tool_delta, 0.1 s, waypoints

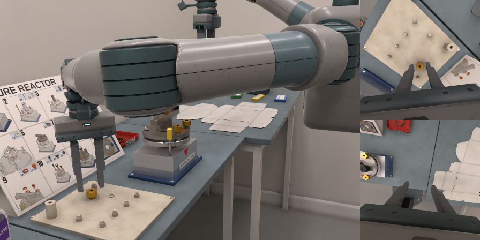R 88 145 1235, 0 100 0, 41 0 91, 70. L -219 367 778, 0 100 0, -91 0 -41, 38. Base. Camera 414, 0 27 96, 100 2 0

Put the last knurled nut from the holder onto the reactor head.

R500500500500500500500 L498499500500500502500 B500500500
